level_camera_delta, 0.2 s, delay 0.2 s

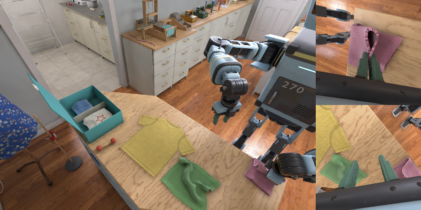R 308 590 491, 1 100 1, 97 -1 25, 46. L 528 738 297, 23 95 23, -65 32 -69, 5. Base. Camera 818, 0 70 71, 100 0 0

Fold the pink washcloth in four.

R500500500 L498502498500500501499 B500500500
